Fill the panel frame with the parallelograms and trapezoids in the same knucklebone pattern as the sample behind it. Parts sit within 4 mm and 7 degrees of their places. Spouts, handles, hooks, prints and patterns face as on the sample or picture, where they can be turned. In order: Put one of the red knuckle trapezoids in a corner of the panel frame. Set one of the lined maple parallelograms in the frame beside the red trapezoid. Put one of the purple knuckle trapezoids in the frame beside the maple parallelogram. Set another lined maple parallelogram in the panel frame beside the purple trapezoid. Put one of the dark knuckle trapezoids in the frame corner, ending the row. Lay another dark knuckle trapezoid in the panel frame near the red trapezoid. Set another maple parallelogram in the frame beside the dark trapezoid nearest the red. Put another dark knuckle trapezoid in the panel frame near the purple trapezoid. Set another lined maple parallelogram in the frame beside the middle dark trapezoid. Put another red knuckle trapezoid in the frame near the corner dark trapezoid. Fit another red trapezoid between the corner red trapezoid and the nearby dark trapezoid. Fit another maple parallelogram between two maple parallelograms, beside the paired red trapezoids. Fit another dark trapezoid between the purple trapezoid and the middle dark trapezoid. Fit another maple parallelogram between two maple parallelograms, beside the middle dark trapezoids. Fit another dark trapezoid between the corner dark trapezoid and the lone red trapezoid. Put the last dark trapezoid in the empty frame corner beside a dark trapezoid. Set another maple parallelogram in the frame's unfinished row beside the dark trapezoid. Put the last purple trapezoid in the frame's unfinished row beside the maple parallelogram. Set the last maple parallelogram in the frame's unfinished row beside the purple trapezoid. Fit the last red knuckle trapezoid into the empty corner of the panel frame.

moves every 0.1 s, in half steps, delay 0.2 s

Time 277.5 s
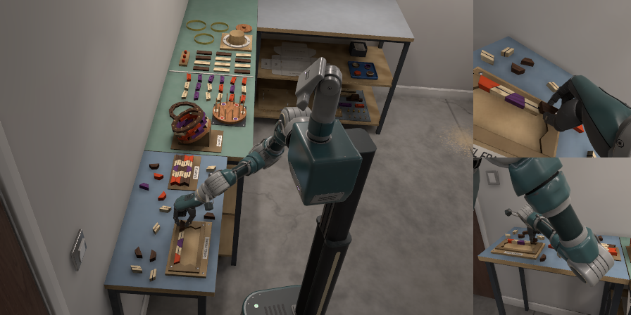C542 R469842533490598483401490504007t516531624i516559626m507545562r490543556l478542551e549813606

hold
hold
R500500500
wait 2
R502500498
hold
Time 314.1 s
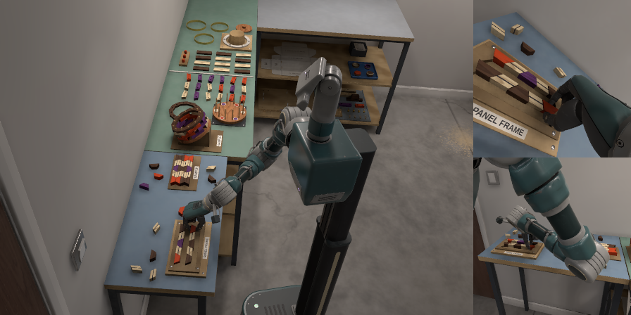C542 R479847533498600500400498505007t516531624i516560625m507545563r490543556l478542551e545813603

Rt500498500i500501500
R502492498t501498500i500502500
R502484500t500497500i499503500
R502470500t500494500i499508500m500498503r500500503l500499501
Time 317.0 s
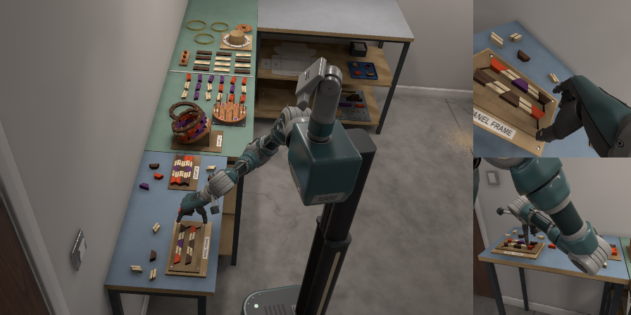C542 R477838535499600502400499498055t515498624i515594627m506544574r490541566l479539560e541811605

R466498562500468500500t500511484i500489484
R464498564500466500500t501509488i501489483
R464498564498466500500t501511494i501491490
R464498566498466500500t500503498i501492497
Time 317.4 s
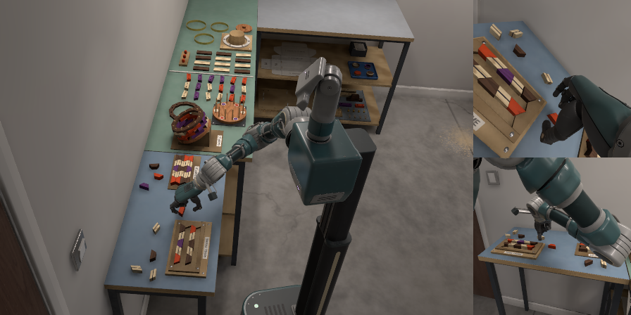C542 R471838545499600502402499480036t516513613i515583618m506544574r490541566l479539560e540801619

R466498564498466500500t501505499i501497499
R464496564500466502500i500496499
R464496564500468502500
R464498564500468500500i500498500
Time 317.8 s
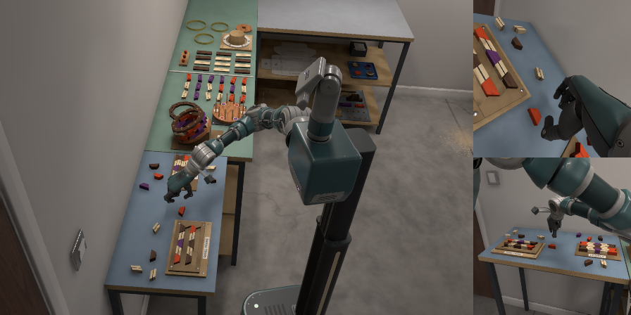C542 R463838560499600500411499454022t517521607i517573608m506544574r490541566l479539560e539787632

R464498564500466500500t499499500i500498500l500500499
R466498566500466500500t499500500i500500501l500501500
R466500566500466500500i500498500l500500499
R466506564500466500500t500501500i500501500l500500501
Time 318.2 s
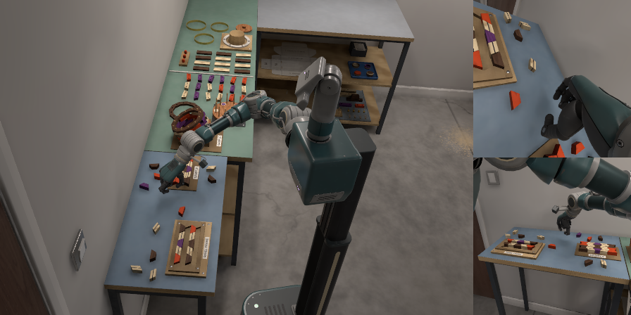C542 R455838573499600500424499435020t517522606i517570607m506544574r490541566l479539559e537775638

R466512562500466500500
R466522560498466500500i500501500
R468530560500466500500
R468532560500466500500
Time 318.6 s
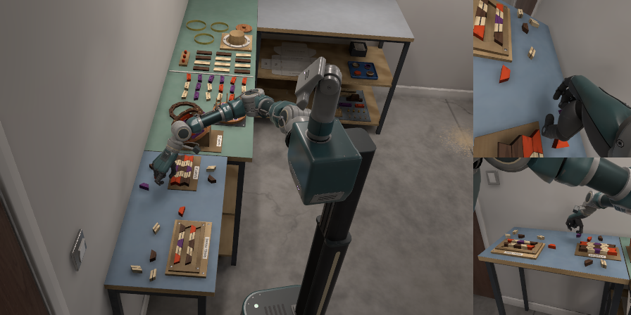C542 R447840587499600499440499420019t516523606i517571608m506544574r490541566l479539560e534772638

R468528560500466500500l500500499
R472526556500466500500
R476522548502468500500
R484516534502476500500
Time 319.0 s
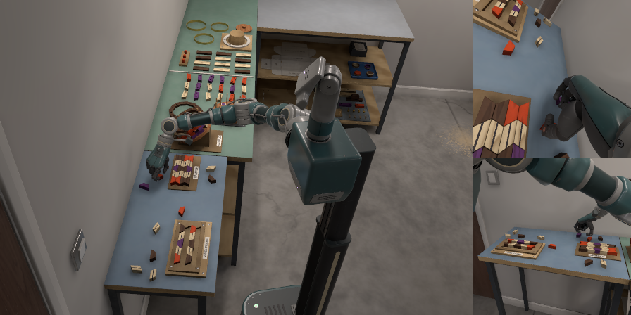C542 R440845598499600498458498409019t516523606i517571608m506544574r490541566l479539560e527779631

R490510522502482500500
hold
R502500502
hold
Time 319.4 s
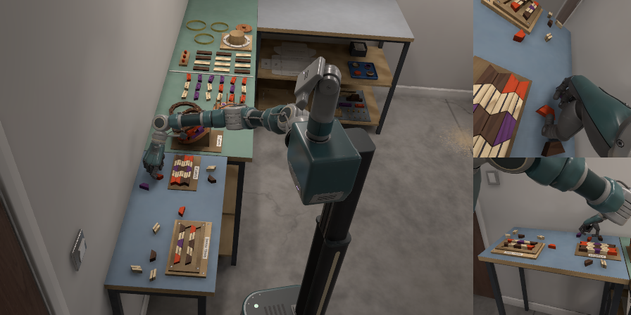C542 R436849606500600498476498403019t516523606i517571608m506544574r490541566l478539559e517781623

hold
R502498498500500500500
hold
hold
hold
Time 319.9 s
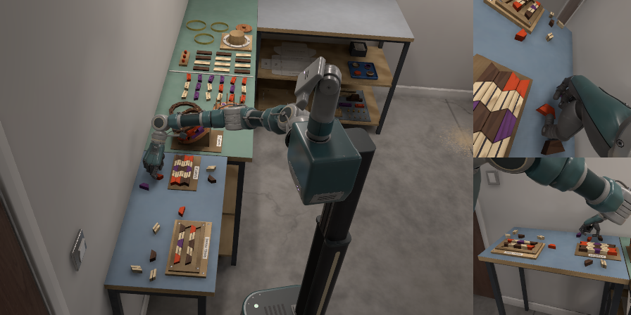C542 R436850606500600499476499403019t516523606i517571608m506544574r490541566l478539559e516780622

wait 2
R504496500
hold
R504496498
hold
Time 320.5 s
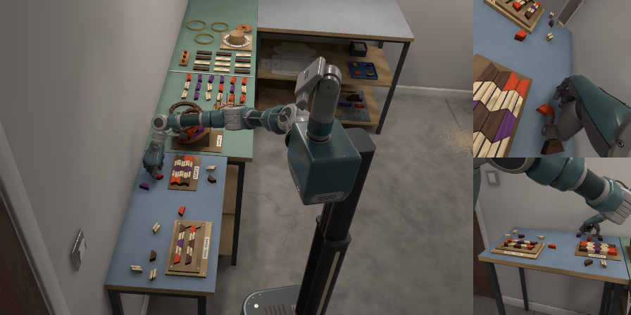C542 R436849606500600498477498403019t516523606i517571608m506544574r490541566l478539559e516780622

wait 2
R502510498t501505500i501495500
R502522498500500502500
R502524498i501495500
R502514498i500495500
